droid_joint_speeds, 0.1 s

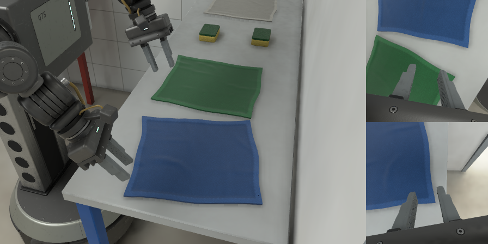R joints 123 72 -104 121 -71 -2 -55, 521 -415 919, 54 14 -83, 26 -97 0, 34. L joints 138 -9 -112 98 -55 19 -61, 494 -84 972, 38 -11 -92, -92 -16 -36, 38. Torso joints 552. Camera 772 -848 1446, -21 74 -64, 96 28 0

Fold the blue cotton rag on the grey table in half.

[-0.12, 0.07, -0.02, 0.06, 0.12, -0.13, -0.03, 0.69, -0.36, -0.23, 0.17, 0.20, -0.17, -0.86, 1.96, 0.66, 0.001]
